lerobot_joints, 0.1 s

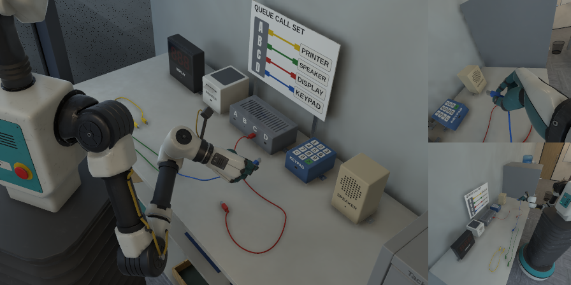R joints -19 17 132 -47 -96 131, 296 -438 242, 66 -43 -62, -49 -87 9, 1, tips 16 35 125, 16 58 126, 7 45 62, -10 43 56, -22 42 51. Torso joints 408. Base. Camera -600 -675 1119, 71 28 -65, 36 -93 0
{"j1.pos": -19.1, "j2.pos": 17.4, "j3.pos": 131.6, "j4.pos": -47.1, "j5.pos": -96.4, "j6.pos": 130.9, "grip.pos": 1, "thumb_x.pos": 16.2, "thumb_y.pos": 35.4, "thumb_z.pos": 124.6, "index_x.pos": 15.7, "index_y.pos": 57.9, "index_z.pos": 125.7, "middle_x.pos": 6.9, "middle_y.pos": 44.9, "middle_z.pos": 62.2, "ring_x.pos": -9.7, "ring_y.pos": 43.0, "ring_z.pos": 55.8, "little_x.pos": -21.8, "little_y.pos": 41.8, "little_z.pos": 50.9, "t1.pos": 407.5, "forward.pos": 0.0, "left.pos": 0.0, "turn_left.pos": 0.0}

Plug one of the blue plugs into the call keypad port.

{"j1.pos": -18.9, "j2.pos": 17.1, "j3.pos": 131.6, "j4.pos": -47.4, "j5.pos": -96.4, "j6.pos": 130.7, "grip.pos": 0, "thumb_x.pos": 16.8, "thumb_y.pos": 44.1, "thumb_z.pos": 122.2, "index_x.pos": 16.9, "index_y.pos": 49.4, "index_z.pos": 123.1, "middle_x.pos": 6.9, "middle_y.pos": 45.0, "middle_z.pos": 62.2, "ring_x.pos": -9.8, "ring_y.pos": 43.2, "ring_z.pos": 55.6, "little_x.pos": -21.4, "little_y.pos": 41.8, "little_z.pos": 50.8, "t1.pos": 407.5, "forward.pos": -9.6, "left.pos": -30.0, "turn_left.pos": -0.2}
